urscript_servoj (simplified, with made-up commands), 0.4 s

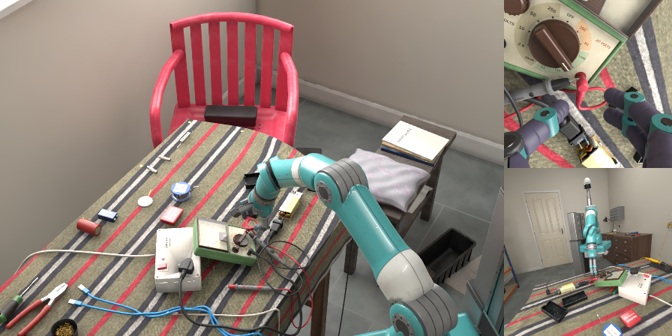R joints 69 54 74 -5 35 -14, 274 -526 79, 16 -33 -93, 37 -86 36, 28, tips 0 -23 122, 10 20 123, -10 19 123. Torso joints 509. Camera 571 795 1430, -17 -74 -65, -97 23 -1
servoj([1.1969, 0.9454, 1.2987, -0.0944, 0.6093, -0.2377])
rq_move(188)
set_thumb([0.000, -0.023, 0.122])
set_index([0.010, 0.020, 0.123])
set_middle([-0.010, 0.019, 0.123])
set_torso([0.509])

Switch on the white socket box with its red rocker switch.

servoj([1.0841, 0.9017, 1.2329, -0.1240, 0.7081, -0.1107])
rq_move(133)
set_thumb([0.000, -0.034, 0.122])
set_index([0.010, 0.032, 0.123])
set_middle([-0.010, 0.032, 0.123])
